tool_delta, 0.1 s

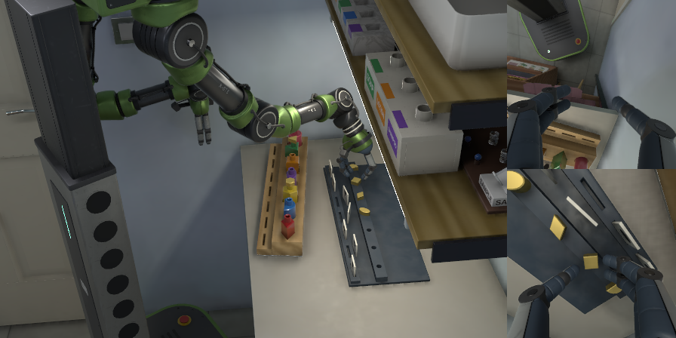R 243 1247 1677, 1 100 1, -84 0 55, 33, tips 0 -25 145, 12 25 147, -12 25 147. L -220 1169 1813, 0 100 0, -19 0 98, 60, tips 0 39 145, 12 -38 146, -12 -38 146. Base. Camera 2108, -3 59 81, 100 5 0

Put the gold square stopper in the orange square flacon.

R500500511500500501501t500501500i500500500m500501500 L500500500500500500501t500501500i500500500m500500500 B500500500
